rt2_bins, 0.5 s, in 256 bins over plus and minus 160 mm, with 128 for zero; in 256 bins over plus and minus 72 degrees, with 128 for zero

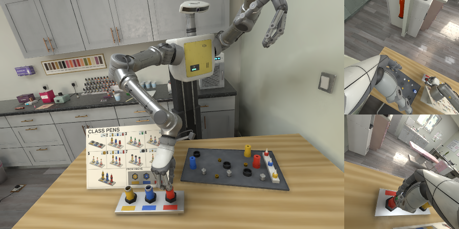R 641 -544 94, 2 2 -100, 55 -84 0, 9, tips 16 36 134, 26 60 135, 6 63 135, -11 47 60. L 693 -204 585, -42 -54 -73, -79 -17 59, 104, tips 9 10 133, 25 -112 135, 6 -113 135, -11 -113 131. Base. Camera 1109 -708 593, -83 38 -40, 46 88 -12

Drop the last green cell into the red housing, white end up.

0 128 128 128 128 128 128 224 132 115 132 129 135 130 128 134 131 128 128 128 128 128 128 128 128 128 0 128 128 128 128 128 128 128 128 128 128 128 128 128 128 128
